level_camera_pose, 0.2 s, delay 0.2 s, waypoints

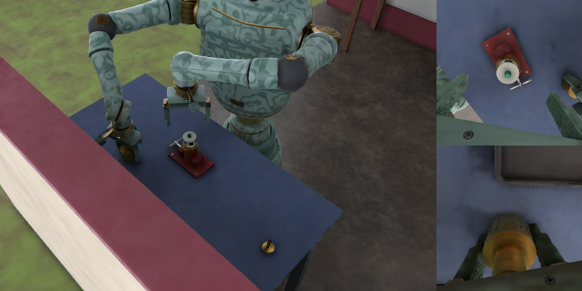R -305 1077 908, 0 100 0, -84 0 55, 55. L -88 892 891, -1 100 0, -100 -1 -10, 110. Base. Camera 1099, 1 75 66, 100 -1 0
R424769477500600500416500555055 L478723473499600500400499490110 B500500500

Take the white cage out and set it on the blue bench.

R424769477500600500416500555049 L478727473499600501400499490110
